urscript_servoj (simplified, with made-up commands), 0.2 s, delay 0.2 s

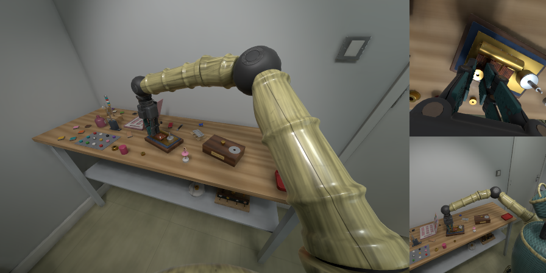R joints 121 -5 61 71 131 75 90, 766 255 74, 0 0 -100, -48 -88 0, 17. Torso joints 402. Head -2 35. Camera 138 -3 468, 82 -2 -57, -3 -100 0
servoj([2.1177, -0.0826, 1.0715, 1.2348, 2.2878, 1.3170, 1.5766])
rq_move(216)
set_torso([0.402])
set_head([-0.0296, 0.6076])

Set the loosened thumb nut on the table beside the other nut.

servoj([2.0362, -0.0455, 1.1987, 1.2361, 2.1436, 1.3925, 0.7833])
rq_move(230)
